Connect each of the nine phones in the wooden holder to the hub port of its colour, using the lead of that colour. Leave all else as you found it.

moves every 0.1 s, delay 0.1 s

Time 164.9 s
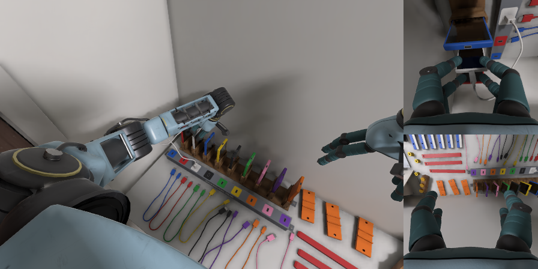C551 R579587298500600500418500557112t519434631i519566631m481566631r481434631e612547230 L499654379470593522437498422029t519523631i519477631m481484629r481525630e454597322

hold
hold
Lm500500501
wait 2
L501489497502500496500t500498499i500502499m500499499r500497499
L502478495503499491500t500493498i500509498m500506497r500489497
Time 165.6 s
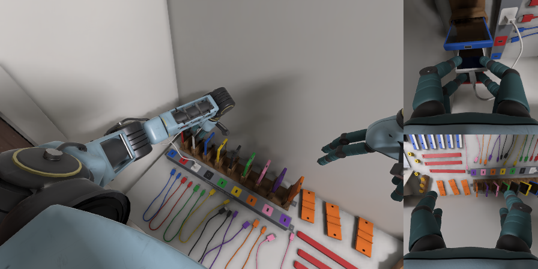C551 R579587298500600500418500557112t519434631i519566631m481566631r481434631e612547230 L499654379470593522437498422029t519523631i519477631m481485631r481524631e453597322

L504464492503498485500t500498499i500503499m500499499r500496499
L504456489502495480500t500494498i500509497m500507497r500490497
L504454486500490476500t500502501i500497501m500495501r500502501
L503459483499484474500t500497499i500504499m500502499r500496499
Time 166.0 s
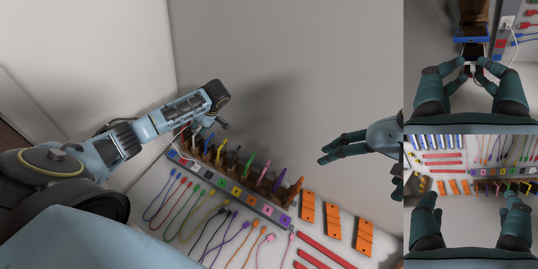C551 R579587298500600500418500557112t519434631i519566631m481566631r481434631e612547230 L501641377488596524441513420017t519517629i519484629m481488629r481516629e443597320

L499471480499478476500t500502502i500497502m500493502r500504502
L496482478500473480500t500501501
L492492478501470485500e481511482
L490497478503468488500m500497501
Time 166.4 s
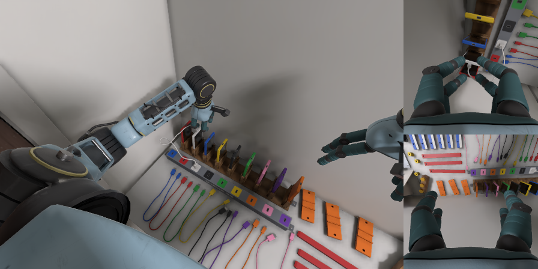C551 R579587298500600500418500557112t519434631i519566631m481566631r481434631e612547230 L501632370509597524470526408020t519519631i519482630m481483630r481518631e434600315

L488502478504467491500
L487504478504467492500
L484508478504467493500
L481511477504467492500
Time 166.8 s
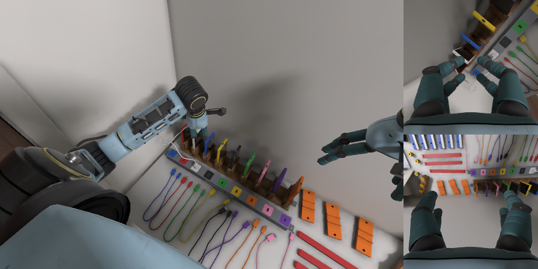C551 R579587298500600500418500557112t519434631i519566631m481566631r481434631e612547230 L497632363509594532512531406021t519519631i519482631m481481631r481519631e429605306

L475516474504467491500
L468522472504468489500
L461529472503473486500
L457535473503478483500
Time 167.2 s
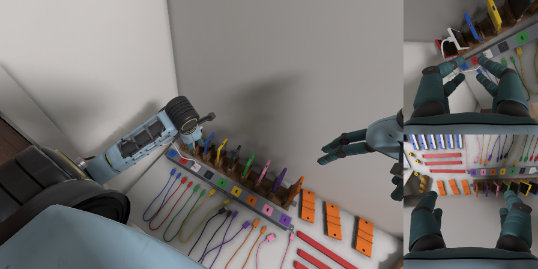C551 R579587298500600500418500557112t519434631i519566631m481566631r481434631e612547230 L487639354506592539552531420021t519519631i519482631m481481631r481519631e420609290

L455539476504481480500
L455543478506482479500
L459545482508482477500
L465547487511481477500
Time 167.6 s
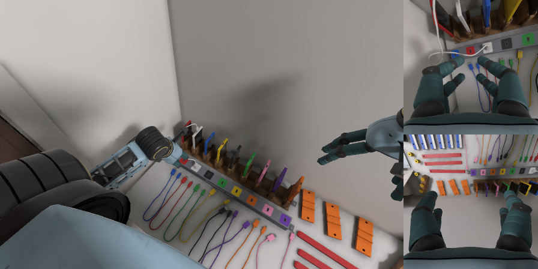C551 R579587298500600500418500557112t519434631i519566631m481566631r481434631e612547231 L473653347519586547575518437021t519519631i519482631m481481631r481519631e410605262

L473548492514481477500
L481548496517483477500
L490546500521490478500
L496543502524498481500
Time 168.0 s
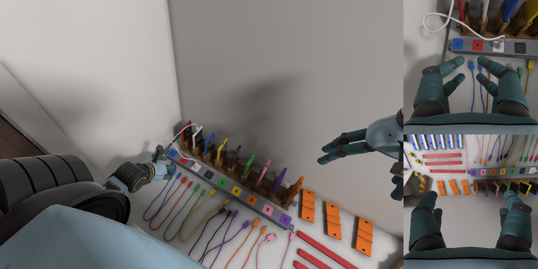C551 R579587298500600500418500557112t519434631i519566631m481566631r481434631e612547231 L464669346529570565590502457021t519519631i519482631m481481631r481519631e416604245

L501535504524505486500
L503527505521508490500
L503518505516509493500
L503511504511508495500
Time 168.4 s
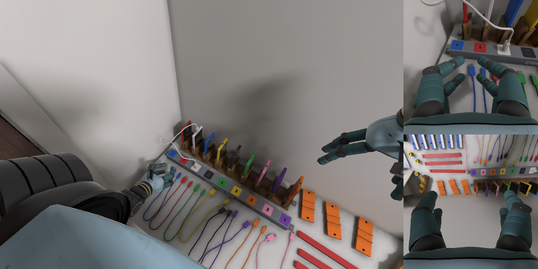C551 R579587298500600500418500557112t519434631i519566631m481566631r481434631e612547231 L464680348543543579588499453021t519519631i519482631m481481631r481519631e416607253

L502505502
hold
hold
hold
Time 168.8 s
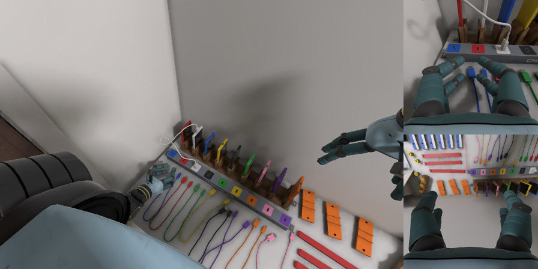C551 R579587298500600500418500557112t519434631i519566631m481566631r481434631e612547231 L465682349549536580585500448021t519519631i519482631m481481631r481519631e415608256

hold
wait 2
L499500499501498500500t500504500i500495500m500496500r500504500
L499500498501496500500
L498501497500494500500
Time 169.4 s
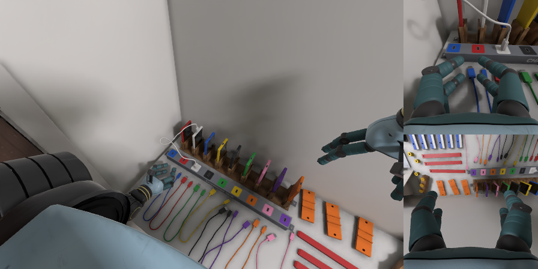C551 R579587298500600500418500557112t519434631i519566631m481566631r481434631e612547231 L465683349547536581586500450026t519521631i519479631m481479631r481521631e416608255

L498501497500492500500
L498502497500490500500
L498503497500489500500
L498506497500491500500
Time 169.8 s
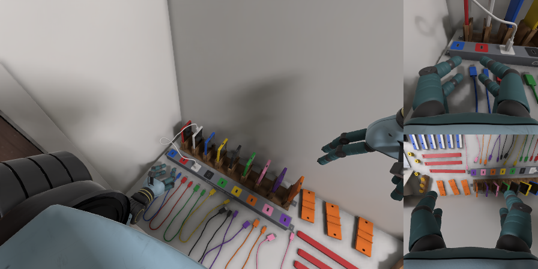C551 R579587298500600500418500557112t519434631i519566631m481566631r481434631e612547231 L464683348538536585591500459030t519523631i519477631m481477631r481523631e423611250

L498508498501493500500
L499509498
L499508499
L502505499
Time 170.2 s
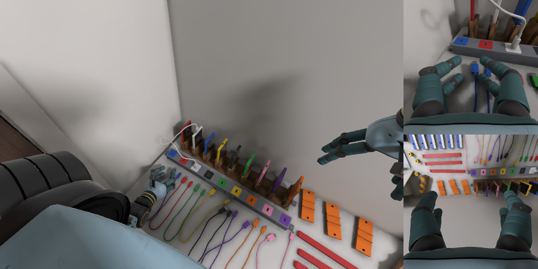C551 R579587298500600500418500557112t519434631i519566631m481566631r481434631e612547231 L463686348533535588594500465030t519523631i519477631m481477631r481523631e428613249

L504502498
L507500497
L509499498
L509499503
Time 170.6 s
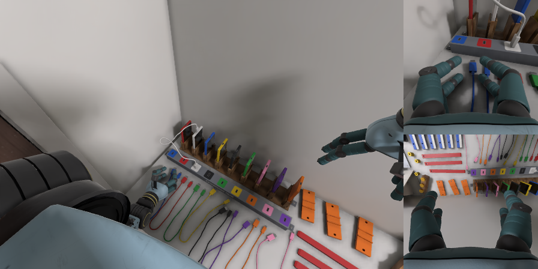C551 R579587298500600500418500557112t519434631i519566631m481566631r481434631e612547231 L465687347533535588594500465030t519523631i519477631m481477631r481522631e429613248

L507500508
L504500510
L501500509
L500500507
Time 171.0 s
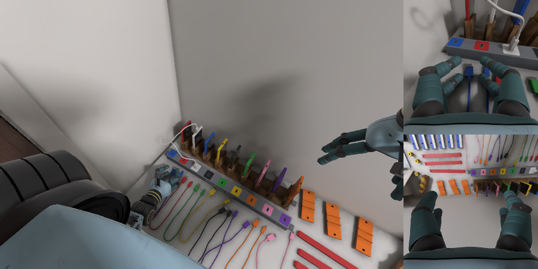C551 R579587298500600500418500557112t519434631i519566631m481566631r481434631e612547231 L467687350533535588594500465030t519523631i519477631m481477631r481523631e430614250

L500500505
L500500503
hold
hold
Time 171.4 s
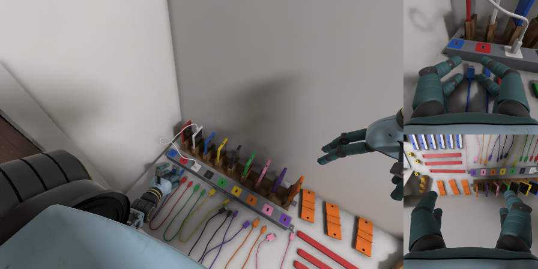C551 R579587298500600500418500557112t519434631i519566631m481566631r481434631e612547231 L467687352533535588594500465030t519523631i519477631m481477631r481523631e431615252

hold
L500500500t500495500i500510500m500505500r500491500
L500500501
Lt500495500i500504500r500495500
Lt500495500i500504500m500505500r500495500
Lt500495500m500505500
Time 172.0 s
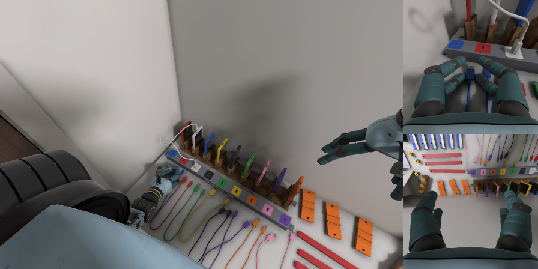C551 R579587298500600500418500557112t519434631i519566631m481566631r481434631e612547231 L467687352533535588594500465017t519518631i519484631m481482631r481517631e431615252

hold
Lt500495498i500508497m500508497r500491497
Lt500510500i500496500m500507500r500493499
Lt500514500m500513495r500487495
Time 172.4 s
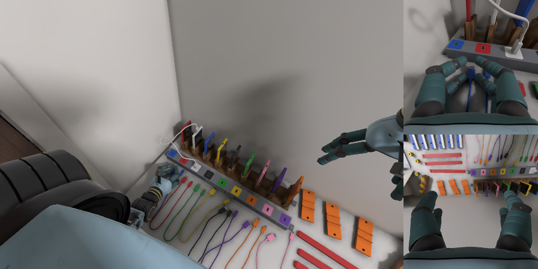C551 R579587298500600500418500557112t519434631i519566631m481566631r481434631e612547231 L467687352533535588594500465007t519512630i519488630m481486631r481515631e431615252

Lt500515501
hold
hold
hold
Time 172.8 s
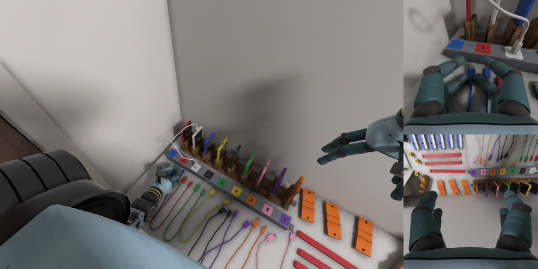C551 R579587298500600500418500557112t519434631i519566631m481566631r481434631e612547231 L467687352533535588594500465029t519528631i519482631m481487631r481515631e431615252

hold
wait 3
L493496492496502502500
L486492485493506505500
L482488480490510511500
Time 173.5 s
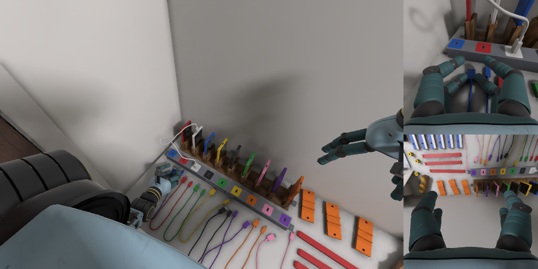C551 R579587298500600500418500557112t519434631i519566631m481566631r481434631e612547231 L465686350534540585593501463030t519528631i519482631m481487631r481515631e427613250

L483487480488513516500
L488488485489514522500
L494489491490515527500
L498491497493515530500e489493503
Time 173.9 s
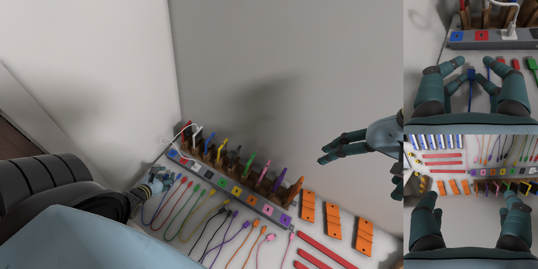C551 R579587298500600500418500558112t519434631i519566631m481566631r481434631e613547231 L461682345535559573583517447030t519528631i519482631m481487631r481515631e416606248

L501492500496514532500e497499504
L502493501499512532500e507505502
L502493502501511533500e513510501
L503493504502512532500
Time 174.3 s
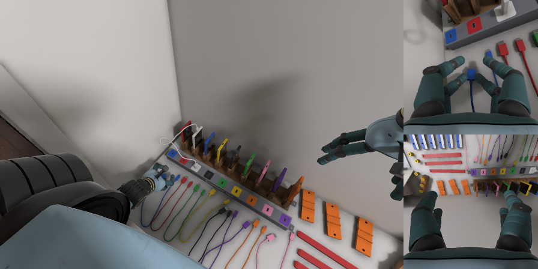C551 R579587298500600500418500557112t519434631i519566631m481566631r481434631e612547231 L461680344519573566561544434030t519528631i519482631m481487631r481515631e417607248

L504493508502513532500
L505493512498516530500
L505492516493518527500
L505491519488520524500
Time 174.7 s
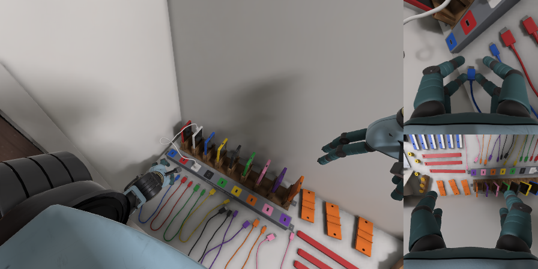C551 R579587298500600500418500557112t519434631i519566631m481566631r481434631e612547231 L462678349503578563527560425030t519528631i519482631m481487631r481515631e418609256

L505491520483521521500
L506492520480521519500
L506493519479521519500
L506494518479521519500
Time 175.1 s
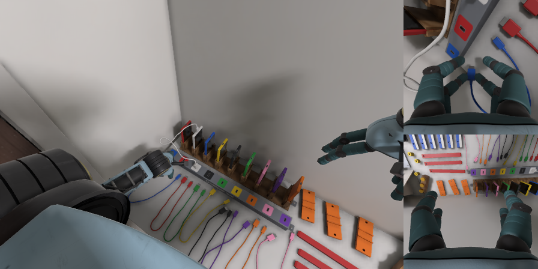C551 R579587298500600500418500557112t519434631i519566631m481566631r481434631e612547231 L465676355496589545492545411030t519528631i519482631m481487631r481515631e415609277

L506495518481521520500
L507495518483521521500
L508497519485521522500
L509499521488518520500
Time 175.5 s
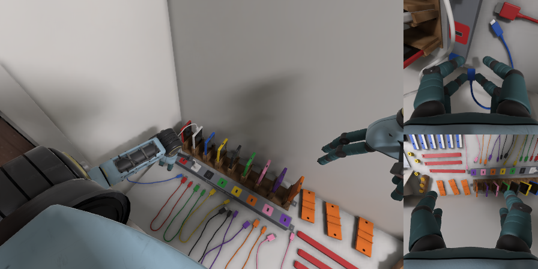C551 R579587298500600500418500557112t519434631i519566631m481566631r481434631e612547230 L466675361481594528460518410030t519528631i519482631m481487631r481515631e422608294

L511501523490514516500
L511503521494508510500
L511504517496504504500
L507503510
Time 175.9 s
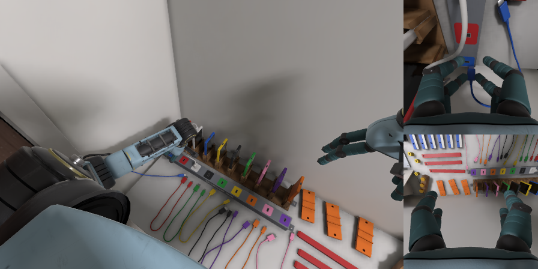C551 R579587298500600500418500557112t519434631i519566631m481566631r481434631e612547230 L470676369470593522447503415030t519528631i519482631m481487631r481515631e433608304

hold
hold
hold
hold
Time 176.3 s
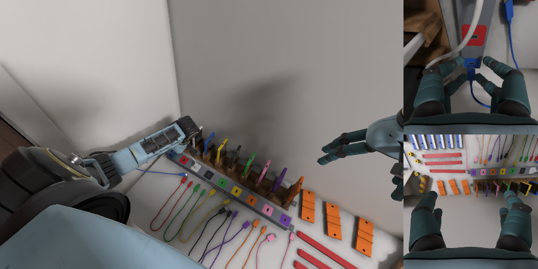C551 R579587298500600500418500557112t519434631i519566631m481566631r481434631e612547230 L471677370470593521446502416030t519528631i519482631m481487631r481515631e435608305

L500499499
hold
hold
hold
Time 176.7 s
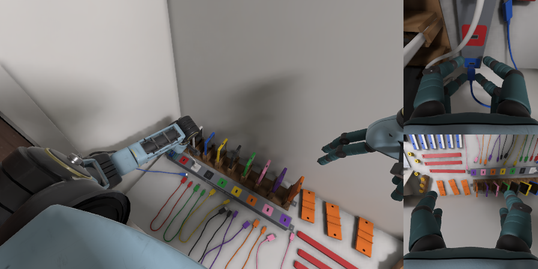C551 R579587298500600500418500557112t519434631i519566631m481566631r481434631e612547230 L471676370470593522446502416030t519528631i519482631m481487631r481515631e435608305

hold
hold
hold
hold
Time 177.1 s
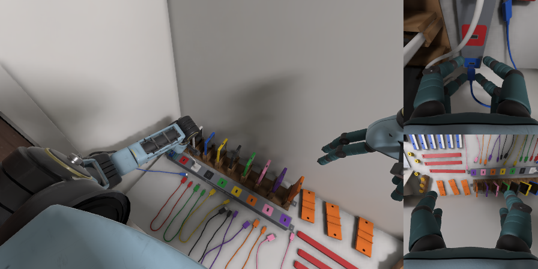C551 R579587298500600500418500557112t519434631i519566631m481566631r481434631e612547230 L471676370470593522446503416030t519528631i519482631m481487631r481515631e435608305

hold
L502500497500501501500
L503502495500502501500
L502503496
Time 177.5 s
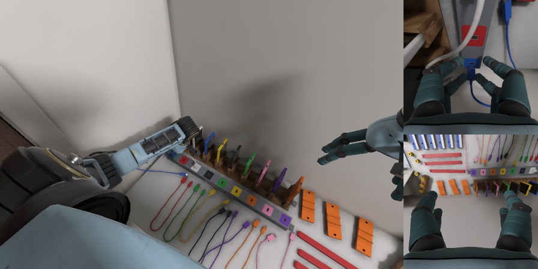C551 R579587298500600500418500557112t519434631i519566631m481566631r481434631e612547230 L471677370470593522445502416030t519528631i519482631m481487631r481515631e435608305

L500503498
hold
hold
hold
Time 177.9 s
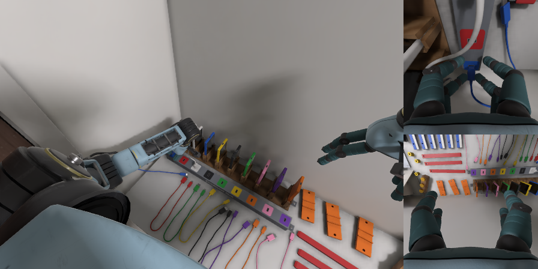C551 R579587298500600500418500557112t519434631i519566631m481566631r481434631e612547230 L471678370470593522445502417030t519528631i519482631m481487631r481515631e435608305

hold
L498501500
L497503501
L497503501
L498503500
